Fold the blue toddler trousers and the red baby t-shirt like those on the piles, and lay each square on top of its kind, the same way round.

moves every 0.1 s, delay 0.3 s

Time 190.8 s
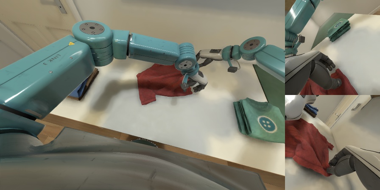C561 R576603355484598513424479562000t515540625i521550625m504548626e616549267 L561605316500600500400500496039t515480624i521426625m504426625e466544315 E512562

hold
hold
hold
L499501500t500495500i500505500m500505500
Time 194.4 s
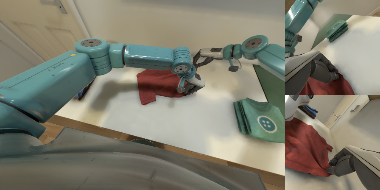C561 R575600355483597514425478562000t515540625i521550625m504548626e617548266 L559605313502600500400502496000t514463625i522450625m503451625e461553315 E512562

R493489499502500503500 L498483492500500497500
R493487499502500503500 L498481491500500496500
R491485499503499504500 L498480491500500496500
R490483500504499504500 L497479493500500495500e492490504
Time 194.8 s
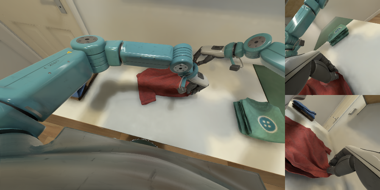C561 R573596354480596517426474561000t515540625i521550625m504548626e618546265 L558599310506600501400506496000t514463625i522450625m503451625e459551316 E512562

R489483500504500504500 L497478494500500495500e491491504
R488480501504500505500 L494476495500500494500e488494503
R486478501504500506500 L490475496500500494500e484495504
R483475502505500507500 L485473498500500493500
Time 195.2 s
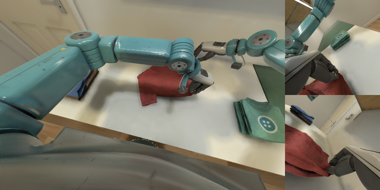C561 R569590354475594521427467560000t515540625i521550625m504548626e619546264 L558591306512599501401512496000t514463625i522450625m503451625e456549317 E512562

R481474503506500508500 L480473499500500492500
R479472503507500508500 L475472501500501491500
R477471503508500509500e499498501 L471472502500501491500
R476470503508500509500 L469472503500500491500
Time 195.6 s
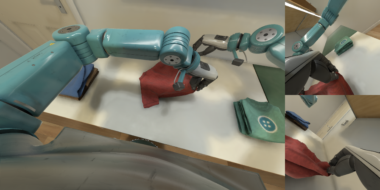C561 R562581355467591527430458558000t515540625i521550625m504548626e620545263 L554580304521598501402521495000t514463625i522450625m503451625e449546319 E512562

R476470504507500509500 L469472503500500491500
R475472504506500508500 L469472503500500491500
R475473504506500507500 L470472504500500492500t505464482
R474472503506500507500 L472473504500500492500
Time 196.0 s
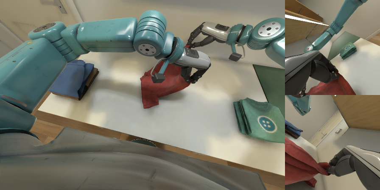C561 R553568357456582536436443553000t515540625i521550625m504548626e619544264 L543568305534594502406534496000t514463625i522450625m503451625e434545319 E512562

R474474504506500506500 L472474503500500492500
R473476504505500506500 L472476504500500492500
R473477504504500506500 L472477504500500492500
R475477504505500505500e491490512 L473478504500500493500e468494485
